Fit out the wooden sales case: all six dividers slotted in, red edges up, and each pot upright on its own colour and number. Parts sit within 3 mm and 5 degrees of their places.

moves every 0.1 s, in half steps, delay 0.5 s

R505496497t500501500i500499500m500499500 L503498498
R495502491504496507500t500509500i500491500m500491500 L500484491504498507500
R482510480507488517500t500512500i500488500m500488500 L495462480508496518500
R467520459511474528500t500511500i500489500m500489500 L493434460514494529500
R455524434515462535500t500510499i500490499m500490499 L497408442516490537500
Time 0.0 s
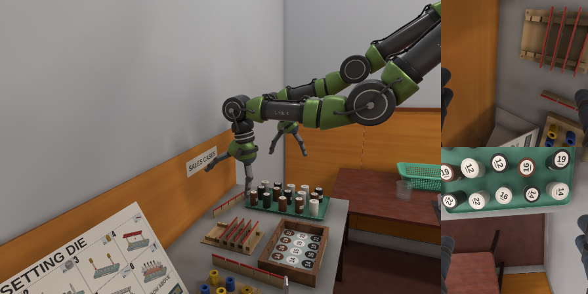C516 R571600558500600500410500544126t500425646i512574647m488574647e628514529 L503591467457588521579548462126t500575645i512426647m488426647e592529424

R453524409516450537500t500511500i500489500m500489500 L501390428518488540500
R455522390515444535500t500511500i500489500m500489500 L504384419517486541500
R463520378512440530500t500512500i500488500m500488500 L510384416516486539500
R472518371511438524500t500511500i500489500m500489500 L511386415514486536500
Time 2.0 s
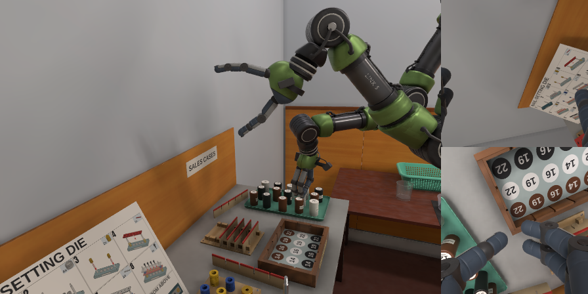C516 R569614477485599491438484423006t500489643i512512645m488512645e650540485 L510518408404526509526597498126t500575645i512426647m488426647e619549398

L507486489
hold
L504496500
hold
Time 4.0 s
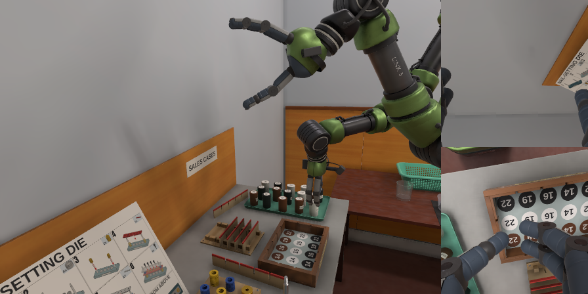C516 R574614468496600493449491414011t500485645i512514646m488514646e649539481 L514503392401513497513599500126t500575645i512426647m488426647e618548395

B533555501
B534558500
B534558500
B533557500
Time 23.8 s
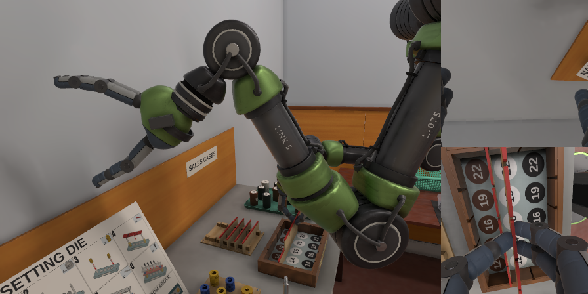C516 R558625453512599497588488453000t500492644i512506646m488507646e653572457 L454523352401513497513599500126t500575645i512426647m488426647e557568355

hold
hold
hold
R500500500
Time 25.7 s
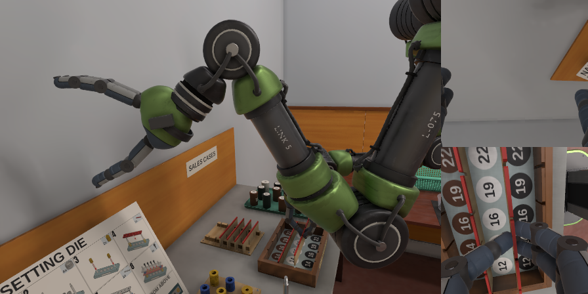C516 R560632450513599496588487454000t500492644i512506646m488507646e654572458 L454523352401513497513599500126t500575645i512426647m488426647e557568355

hold
R504502502
hold
hold
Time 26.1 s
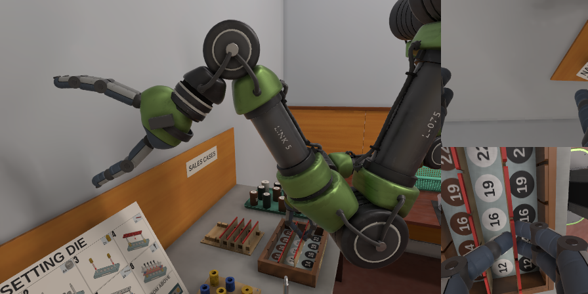C516 R560634449512599495588487455000t500492644i512506646m488507646e654572458 L454523352401513497513599500126t500575645i512426647m488426647e557568355

hold
R502508499
R502518499499500503500
R502526499
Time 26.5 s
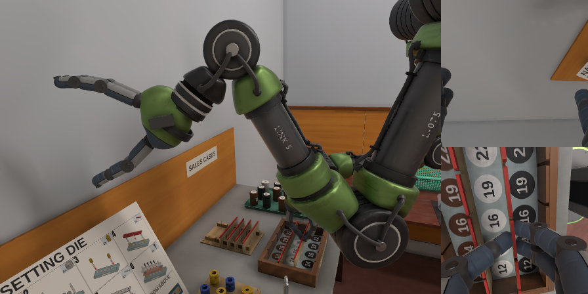C516 R560635450512599494588487454000t500491644i512506646m488506646e655572458 L454523352401513497513599500126t500575645i512426647m488426647e557568355

R502532499
R502528499
R502522499
R502516499
Rt500510496i500492496m500491496
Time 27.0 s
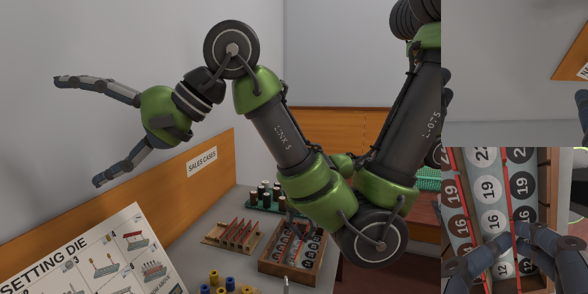C516 R560636450511599494588488455000t500491644i512506646m488506646e655572458 L454523352401513497513599500126t500575645i512426647m488426647e557568355

R503506501t500503499i500497499m500497499
R503506501t500499500i500501500m500501500
Rt500498500i500502500m500502500
Rt500496500i500503500m500503500
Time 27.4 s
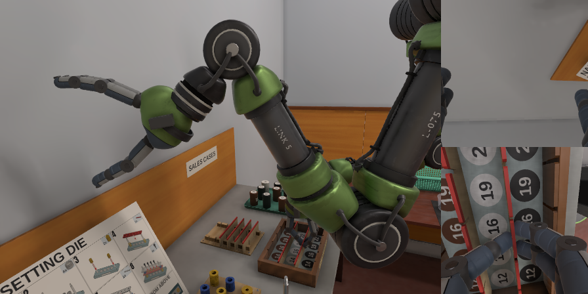C516 R560641449510599494588488454000t500491644i512506646m488506646e655572458 L454523352401513497513599500126t500575645i512426647m488426647e557568355

Rt500496500i500504500m500504500
hold
Ri500504500m500504500
Ri500503500
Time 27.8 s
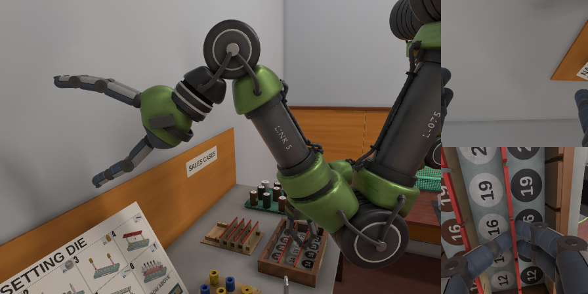C516 R560641449510599494588488455000t500490645i512507647m488508647e654572458 L454523352401513497513599500126t500575645i512426647m488426647e557568355

R502494499t500499501 L503494501
R500482500e497484499 L503482501e500484500
R501464502i500501500m500501500e497466499 L503464501e500466500
R501446502e500450500 L503444501e497448499
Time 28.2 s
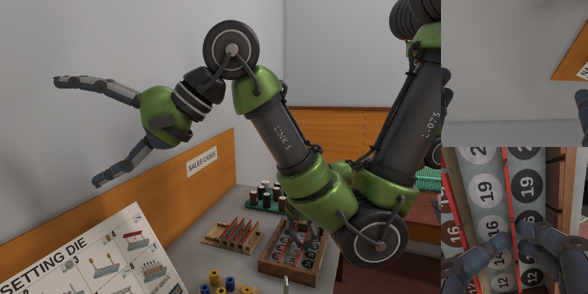C516 R560642449510599494588488454008t500486645i512511647m488511647e654572458 L454523352401513497513599500126t500575645i512426647m488426647e557568355

R503432501e500444500 L504432500e491440500
R504434500e500444500 L504432500e491440500
R504438500e500444500 L504438500e496442500
R502444499e498444501 L502442499e498444501
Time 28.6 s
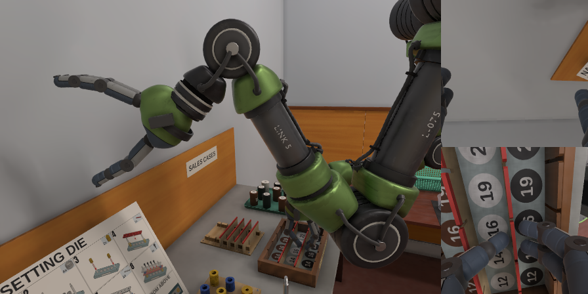C516 R560641449510599494588488455011t500485646i512513647m488513646e654570458 L454522352401513497513599500126t500575645i512426647m488426647e557566355

R500446500e497444499 L502446499e503444501
R500458500e496444500 L503456501e512448500
R503474501
hold
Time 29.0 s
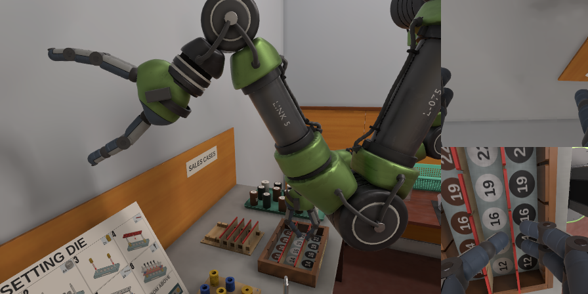C516 R560631449510599494588488454012t500485646i512514647m488514647e655561458 L454512352401513497513599500126t500575645i512426647m488426647e556557355

hold
hold
R497496502t500501500i500499500m500499500
R480494514501500502500t500503499
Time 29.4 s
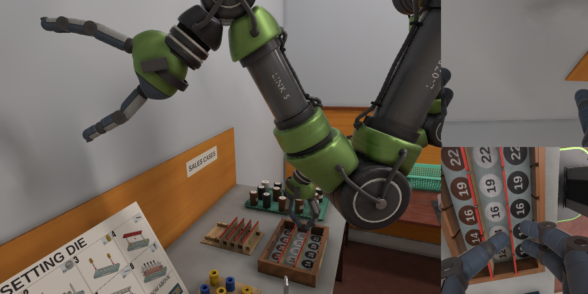C516 R560623449510599494588488455012t500485646i512514647m488514647e654552458 L454504352401513497513599500126t500575645i512426647m488426647e557549355

R459492528t500507497i500495498m500495498
R433502547503498505500t500503499i500498499m500498499
R412514564503498505500t500506498i500495498m500495498
R397524574504498507500t500508497i500494498m500494498
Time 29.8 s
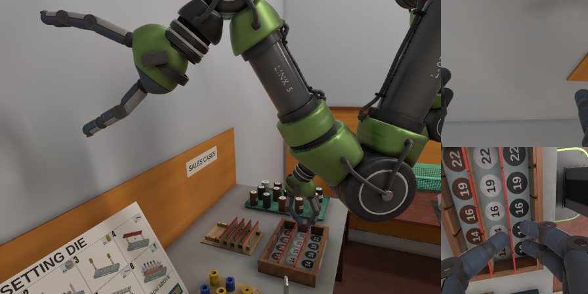C516 R560622450510599494588488454012t500485646i512514647m488514647e654552458 L454503352401513497513599500126t500575645i512426647m488426647e557548355

R390530578504500507500t500497501i500503501m500503501
R390534578505500509500t500494502i500503502m500503502
R394536576
R410540565506500506500
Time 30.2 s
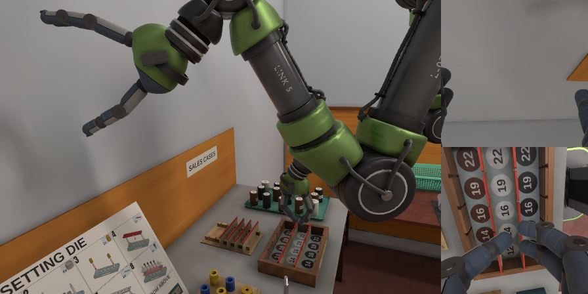C516 R553622454509599495589490455004t500490644i512511645m488511645e647553456 L454503352401513497513599500126t500575645i512426647m488426647e557548355

R430538551t500499501
R458530531503500505500
hold
hold
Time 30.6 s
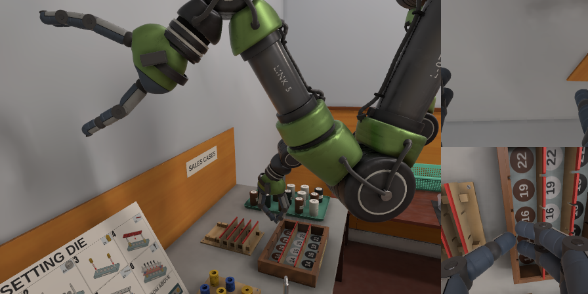C516 R535627466506600497589493455005t500489644i512511646m488511646e630553455 L454503352401513497513599500126t500575645i512426647m488426647e557548355

hold
R503498501
hold
R498504492
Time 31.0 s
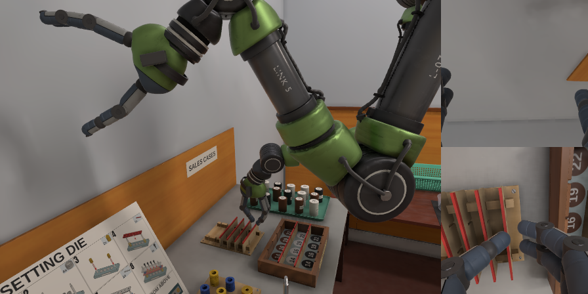C516 R524633474504600498589496455008t500487646i512512647m488512647e620552457 L454503352401513497513599500126t500575645i512426647m488426647e557548355

R490514478
R487526468
R488532470
R493532479
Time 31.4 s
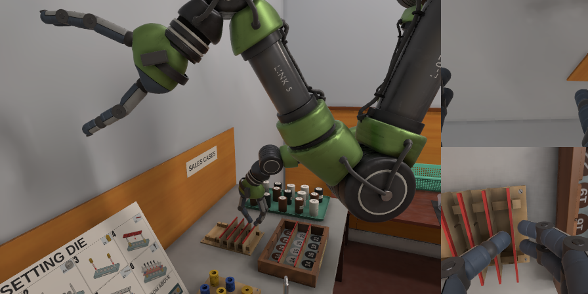C516 R524633475503600499589497455008t500487646i512512647m488512647e620552457 L454503352401513497513599500126t500575645i512426647m488426647e557548355

R497526490
R500518496t500505500i500495500m500495500
R502512499
Rt500505500i500495500m500495500
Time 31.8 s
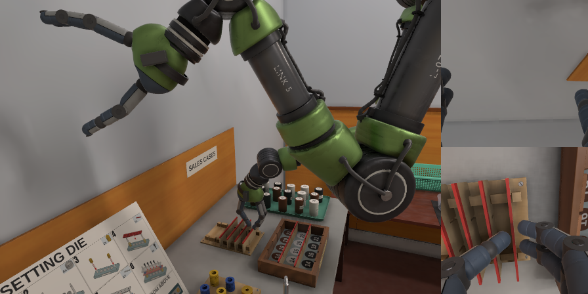C516 R522637471503600499589497455008t500487646i512512647m488512647e617552457 L454503352401513497513599500126t500575645i512426647m488426647e557548355

Rt500501500
Rt500506497i500496498m500496498
Rt500512494i500491496m500491496
Rt500516491i500488494m500488494
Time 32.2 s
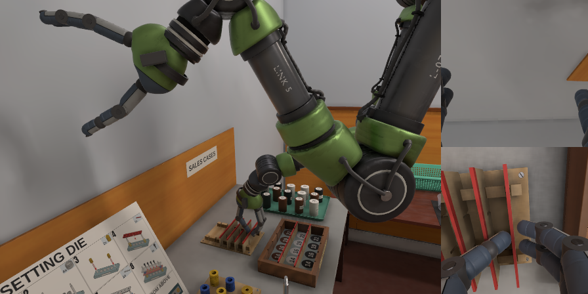C516 R521641470503600499589497455002t500490646i512509647m488509647e615551456 L454503352401513497513599500126t500575645i512426647m488426647e557548355

Rt500515492
R503496501
R503484501t500514493
R503470501
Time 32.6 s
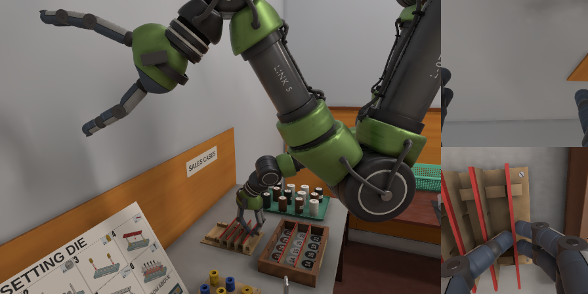C516 R521641470503600499589497455000t500492645i512508647m488508647e615551456 L454503352401513497513599500126t500575645i512426647m488426647e557548355

R502448499
R505428497500504500500
R514412485501522497500
R526410469501542497500
R537430456500560496500
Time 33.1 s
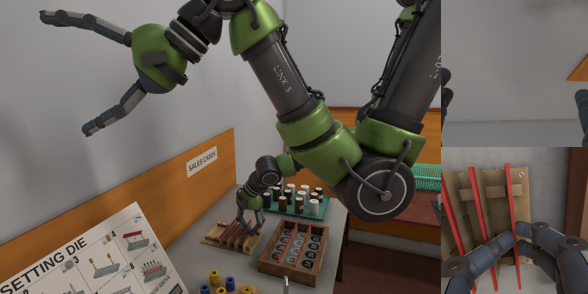C516 R521640470503600499589497455000t500493644i512507646m488507646e616551456 L454503352401513497513599500126t500575645i512426647m488426647e557548355

R542454449501570497500
R546478447500574496500
R546492447500576496500
R544496448498576497500
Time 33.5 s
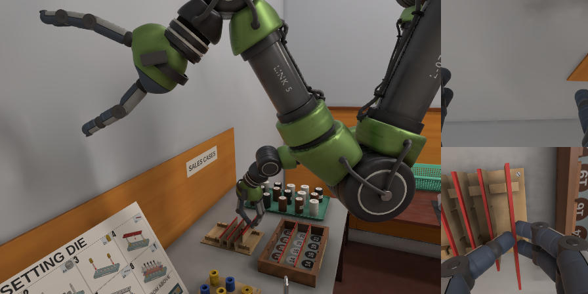C516 R522629468503600499587497450000t500493644i512507646m488507646e620552456 L454503352401513497513599500126t500575645i512426647m488426647e557548355

R544498448499576498500
R544498448499576498500
R546500447498576497500
R546500447498578497500
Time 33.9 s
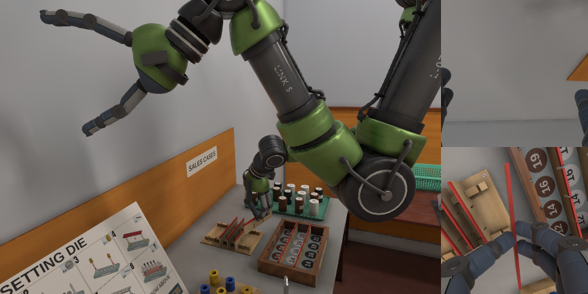C516 R528622460504600497562495422000t500493644i512507646m488507646e622553454 L454503352401513497513599500126t500575645i512426647m488426647e557548355

R546500447496576498500
R546502447496576498500
R545508449496574498500 L503498501
R539522455496564498500
